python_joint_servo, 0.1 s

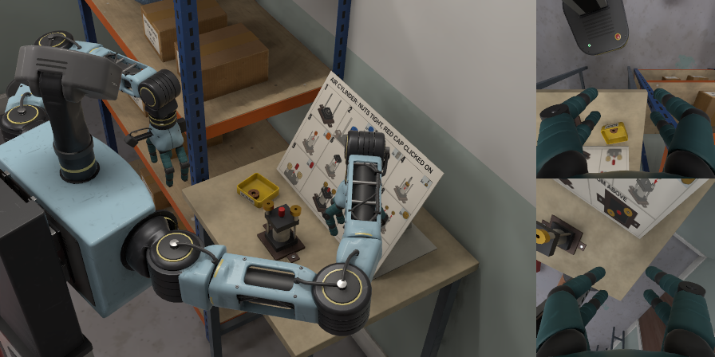R joints 92 66 -80 105 94 -101 111, 458 -308 193, 0 0 -100, 31 -95 0, 52, tips 18 -34 131, 19 34 131, -19 34 131, -19 -34 131. L joints 89 51 -82 134 95 -96 -22, 329 134 159, 0 0 -100, 26 96 0, 72, tips 19 44 131, 19 -44 131, -19 -44 131, -19 44 131. Torso joints 659. Base. Camera -340 -859 1255, 51 51 -69, 71 -70 1
right.servo_j([1.601, 1.149, -1.402, 1.828, 1.635, -1.758, 1.941])
right.gripper.move(0.052)
right.move_thumb(0.018, -0.034, 0.131)
right.move_index(0.019, 0.034, 0.131)
right.move_middle(-0.019, 0.034, 0.131)
right.move_ring(-0.019, -0.034, 0.131)
left.servo_j([1.551, 0.890, -1.428, 2.345, 1.651, -1.671, -0.378])
left.gripper.move(0.072)
left.move_thumb(0.019, 0.044, 0.131)
left.move_index(0.019, -0.044, 0.131)
left.move_middle(-0.019, -0.044, 0.131)
left.move_ring(-0.019, 0.044, 0.131)
torso.move(0.659)
base.move(0.000, 0.000, 0.000)

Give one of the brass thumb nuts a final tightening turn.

finish()
